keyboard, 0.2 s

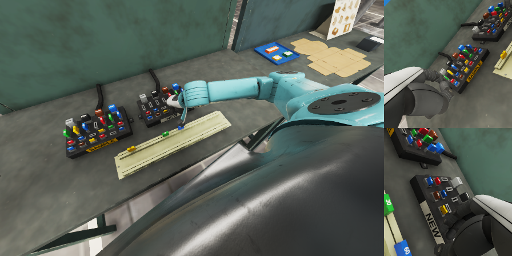R -60 455 370, 8 98 16, -78 -3 63, 17, tips 14 31 124, 23 63 125, 6 63 125. L -428 290 -6, 0 100 0, 21 0 -98, 0, tips 33 -78 95, 29 -110 121, 6 -40 64. Base. Camera 528, 0 84 54, 100 0 0

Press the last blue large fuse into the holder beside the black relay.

R> d7 f4 s15 e8
